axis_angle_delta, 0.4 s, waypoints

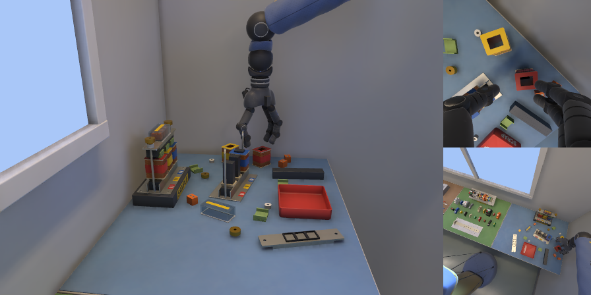R 682 -800 951, 0 1 -100, -74 -68 0, 68, tips 0 -46 177, 15 44 178, -15 45 178. Base. Camera 562 317 1322, 20 -92 -34, -98 -21 -1

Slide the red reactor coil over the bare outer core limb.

position: -0.9 -2.3 -1.5; rotation: -0.02 0.03 1.00 10.0; gripper: 6.8; thumb: 0.0 0.0 0.0; index: 0.0 0.0 0.0; middle: 0.0 0.0 0.0
base: 0.0 0.0 0.0
